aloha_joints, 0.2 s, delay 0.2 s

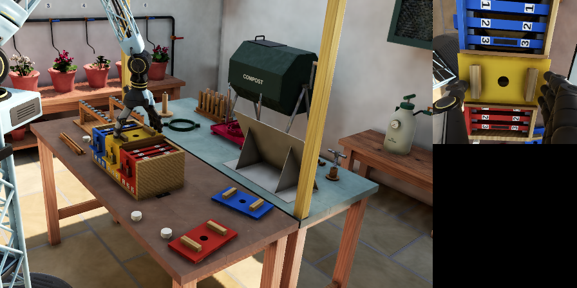R joints 24 38 -18 124 40 26 -39, 487 -315 199, 6 7 -100, 80 -59 0, 152, tips 0 -90 176, 30 88 178, 0 87 178, -30 87 178. Torso joints 617. Base. Camera -967 -970 832, 90 20 -40, 25 -97 7
[0.420, 0.658, -0.313, 2.156, 0.702, 0.447, -0.687, 1.00, 0.000, -0.090, 0.176, 0.030, 0.088, 0.178, 0.000, 0.087, 0.178, -0.030, 0.087, 0.178, 0.617, 0.000, 0.000, 0.000]

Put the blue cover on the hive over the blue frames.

[0.432, 0.649, -0.404, 2.096, 0.679, 0.529, -0.573, 1.00, 0.000, -0.090, 0.176, 0.030, 0.087, 0.178, 0.000, 0.087, 0.178, -0.030, 0.088, 0.178, 0.617, 0.000, 0.000, 0.000]
